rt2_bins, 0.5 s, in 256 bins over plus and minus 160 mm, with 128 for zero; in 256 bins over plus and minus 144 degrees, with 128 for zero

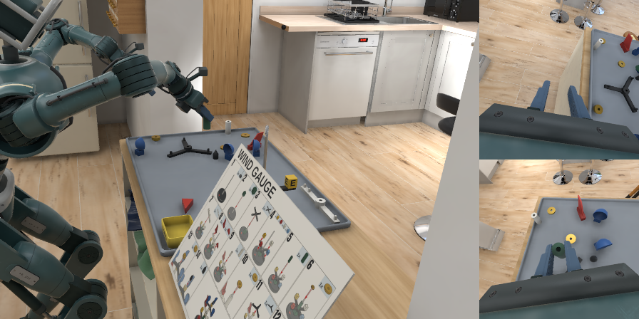R 571 -10 950, 63 24 -74, 35 -94 0, 21. L 433 250 967, 68 0 -74, 0 -100 0, 36. Base. Camera 195 -1390 1450, 31 86 -41, 95 -32 4

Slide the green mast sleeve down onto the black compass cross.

0 135 36 169 128 128 118 255 128 128 128 128 128 128 172 128 128 128
